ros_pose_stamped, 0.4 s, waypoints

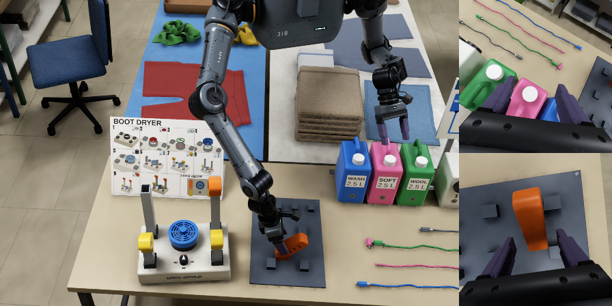R 554 -185 935, 10 36 -93, 97 -25 0, 70. L 391 251 1156, 62 6 -79, 8 -100 -1, 70. Base. Camera 1558 -623 2383, -70 18 -69, 24 97 0
right_pose: {position: {x: 0.5542, y: -0.1853, z: 0.9345}, orientation: {x: -0.776, y: -0.601, z: -0.152, w: 0.115}}
right_gripper: {position: 0.0698}
left_pose: {position: {x: 0.3908, y: 0.2510, z: 1.1560}, orientation: {x: -0.944, y: -0.039, z: -0.326, w: 0.016}}
left_gripper: {position: 0.0703}
base: {forward: 0.0000, left: 0.0000, turn_left: 0.000}

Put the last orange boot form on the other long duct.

right_pose: {position: {x: 0.5554, y: -0.1829, z: 0.9073}, orientation: {x: -0.776, y: -0.601, z: -0.153, w: 0.114}}
left_pose: {position: {x: 0.3912, y: 0.2508, z: 1.1561}, orientation: {x: -0.944, y: -0.039, z: -0.327, w: 0.016}}
base: {forward: 0.0001, left: -0.0003, turn_left: 0.000}
